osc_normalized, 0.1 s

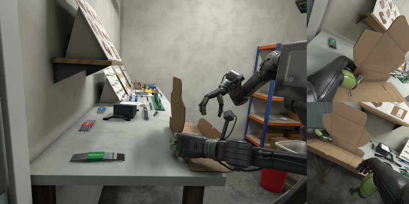R 375 -155 928, 9 29 -95, 100 -1 9, 60, tips 15 10 125, 21 84 125, 4 85 125, -13 85 121, -27 87 109. L 571 83 889, 5 -95 -30, -100 -2 -9, 0, tips 21 -45 120, 22 -61 125, 6 -59 125, -12 -58 120, -24 -57 109. Base. Camera 722 729 1144, -7 -98 -19, -100 6 5

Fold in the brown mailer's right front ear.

[0.000, 0.000, 0.000, 0.001, 0.005, 0.002, -0.24, 0.000, 0.000, 0.000, 0.000, 0.000, 0.000, 0.000, 0.000, 0.000, 0.000, 0.000, 0.000, 0.000, 0.000, 0.000, 0.000, 0.000, 0.000, 0.000, 0.000, 0.000, 1.00, 0.000, 0.000, 0.000, 0.000, 0.000, 0.000, 0.000, 0.000, 0.000, 0.000, 0.000, 0.000, 0.000, 0.000, 0.000, 0.000, 0.000, 0.000]
